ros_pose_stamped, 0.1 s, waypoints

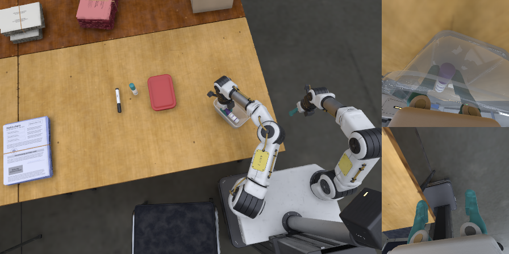R 411 -191 85, 0 0 -100, 0 -100 0, 72. L 497 136 23, -36 -13 -92, 52 -85 -8, 23. Camera 93 380 1264, 28 -4 -96, -19 -98 -2
right_pose: {position: {x: 0.4105, y: -0.1908, z: 0.0847}, orientation: {x: 1.000, y: 0.000, z: 0.000, w: 0.000}}
right_gripper: {position: 0.0720}
left_pose: {position: {x: 0.4974, y: 0.1355, z: 0.0227}, orientation: {x: 0.942, y: 0.274, z: -0.194, w: 0.015}}
left_gripper: {position: 0.0227}

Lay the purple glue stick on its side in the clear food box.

right_pose: {position: {x: 0.4105, y: -0.1901, z: 0.0847}, orientation: {x: 1.000, y: 0.000, z: 0.000, w: 0.001}}
left_pose: {position: {x: 0.4971, y: 0.1349, z: 0.0222}, orientation: {x: 0.943, y: 0.273, z: -0.191, w: 0.013}}
left_gripper: {position: 0.0298}
